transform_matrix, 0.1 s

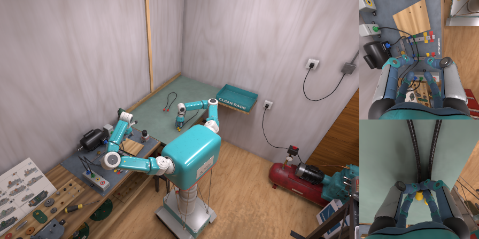R 407 -287 878, -2 10 -99, -87 49 7, 10, tips 0 -5 119, 9 0 119, 0 18 124, -17 0 124. L 401 293 1153, 25 1 -97, -68 -71 -18, 34, tips 0 24 123, 24 0 123, 0 -24 123, -24 0 123. Base. Camera -575 797 2226, 51 -56 -65, -72 -70 4
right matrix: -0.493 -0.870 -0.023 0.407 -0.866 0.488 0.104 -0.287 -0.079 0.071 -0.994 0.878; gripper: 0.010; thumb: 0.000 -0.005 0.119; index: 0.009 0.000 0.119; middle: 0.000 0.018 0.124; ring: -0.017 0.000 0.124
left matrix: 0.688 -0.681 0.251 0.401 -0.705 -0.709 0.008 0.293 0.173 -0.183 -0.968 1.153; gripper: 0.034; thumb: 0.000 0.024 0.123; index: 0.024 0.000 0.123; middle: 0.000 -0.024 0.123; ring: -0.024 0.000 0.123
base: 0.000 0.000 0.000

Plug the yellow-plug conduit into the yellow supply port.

right matrix: -0.493 -0.869 -0.025 0.407 -0.866 0.489 0.103 -0.287 -0.077 0.073 -0.994 0.874; gripper: 0.031; thumb: 0.000 -0.023 0.123; index: 0.024 0.000 0.123; middle: 0.000 0.023 0.123; ring: -0.023 0.000 0.123
left matrix: 0.688 -0.681 0.250 0.401 -0.705 -0.709 0.009 0.292 0.171 -0.182 -0.968 1.153
